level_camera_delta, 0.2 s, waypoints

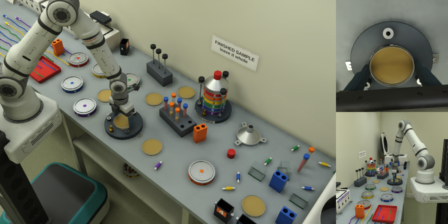R -198 1165 1064, 0 100 0, 75 0 -66, 88. Base. Camera 1203, 0 72 69, 100 0 0

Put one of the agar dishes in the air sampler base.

R500501500500500500511
